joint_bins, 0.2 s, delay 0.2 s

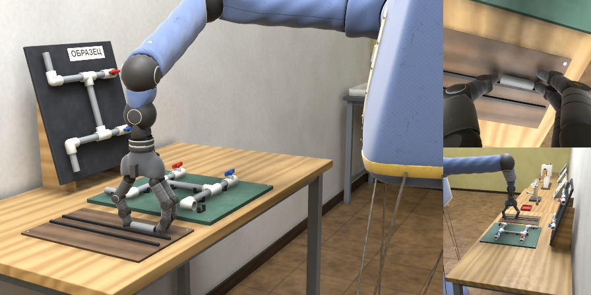R joints 97 6 -114 98 -67 4 6, 683 123 24, 0 -1 -100, -100 9 0, 75, tips 0 -49 176, 15 48 178, -15 48 178. Torso joints 761. Base. Camera 130 1412 514, 26 -94 -22, -96 -26 -1

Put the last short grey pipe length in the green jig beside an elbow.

128 128 128 128 128 128 128 83 128 125 127 128 131 127 128 132 127 128 128 128 128
